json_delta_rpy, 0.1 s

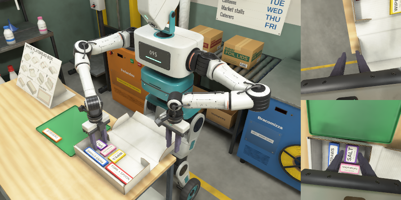R 497 -51 836, 1 0 -100, -100 -2 -1, 52. L 332 281 922, 0 0 -100, -2 -100 0, 35. Base. Camera 988 764 1784, -59 -55 -59, -68 74 -2

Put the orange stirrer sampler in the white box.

{"right": {"position": {"x": 0.1, "y": -0.5, "z": 21.1}}}
